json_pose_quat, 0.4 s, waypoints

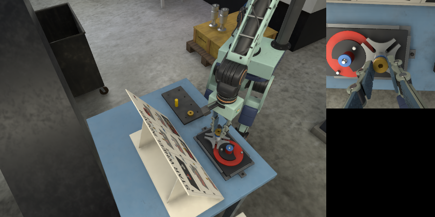R 488 104 977, 0 0 -100, -15 -99 0, 27. Base. Camera 961 246 1655, -49 -43 -76, -59 80 -7
{"arm": {"position": [0.488, 0.104, 0.977], "rotation": [0.000, -0.997, 0.077, 0.000], "gripper": 0.027}, "base": [0.000, 0.000, 0.000]}

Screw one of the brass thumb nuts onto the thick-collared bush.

{"arm": {"position": [0.488, 0.103, 0.976], "rotation": [0.000, -0.849, 0.528, 0.000], "gripper": 0.001}}
